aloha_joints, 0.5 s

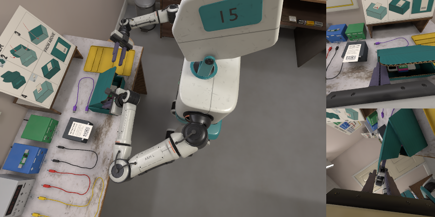R joints 59 47 -70 69 -16 76 31, 503 -115 1000, -10 100 0, -67 -7 -74, 32. L joints 73 38 -85 124 -148 90 88, 518 127 922, 69 3 -72, 6 -100 2, 2. Torso joints 349. Base. Camera 155 373 1792, 5 -32 -94, -98 -20 2
[1.275, 0.668, -1.483, 2.169, -2.578, 1.573, 1.535, 0.01, 1.023, 0.820, -1.214, 1.208, -0.277, 1.322, 0.546, 0.25, 0.349, 0.000, 0.000, 0.000]

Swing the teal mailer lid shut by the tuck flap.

[1.273, 0.668, -1.486, 2.172, -2.589, 1.574, 1.540, 0.00, 0.994, 0.745, -1.206, 1.271, -0.257, 1.208, 0.565, 0.25, 0.349, 0.000, 0.000, 0.000]
